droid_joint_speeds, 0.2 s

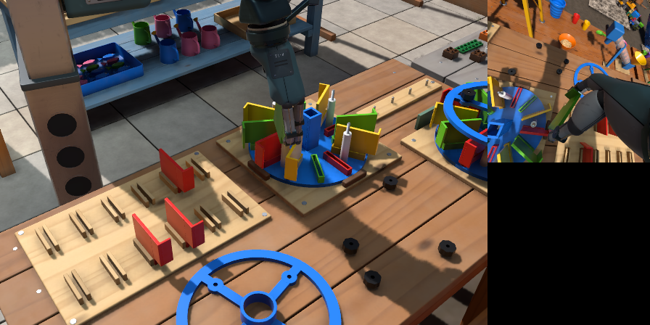R joints 71 37 102 25 29, 266 -496 188, 18 37 -91, -9 -92 -39, 87, tips 15 -4 124, 21 99 126, 4 97 126. Torso joints 724. Base. Camera -62 -1152 680, 28 72 -64, 93 -36 0

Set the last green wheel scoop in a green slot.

[-0.01, 0.01, -0.01, 0.00, 0.01, 0.25, 0.000, 0.000, 0.000, 0.000, 0.000, 0.000, 0.000, 0.000, 0.000, 0.000, 0.199, -0.004, -0.22]
